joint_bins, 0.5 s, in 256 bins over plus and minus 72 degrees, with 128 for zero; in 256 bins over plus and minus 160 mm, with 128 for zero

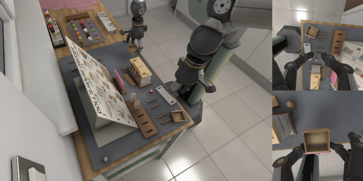R joints 110 34 -121 128 -65 2 -88, 403 -157 891, 0 -1 -100, -4 -100 1, 51, tips 0 -36 145, 23 79 145, 0 33 146, -23 83 143. L joints 130 53 -123 123 -77 19 -23, 445 276 1011, 0 0 -100, 100 2 0, 16, tips 0 17 145, 23 -103 129, 0 -16 147, -23 -103 129. Torso joints 718. Base. Camera 761 483 1471, -30 -50 -81, -89 46 5

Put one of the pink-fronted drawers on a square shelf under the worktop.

126 104 139 124 128 141 141 74 128 128 128 128 127 128 128 128 128 128 127 129 128 128 128 128 128 128 128 32 128 128 128 128 128 128 128 128 128 128 128 128 128 128 128 128
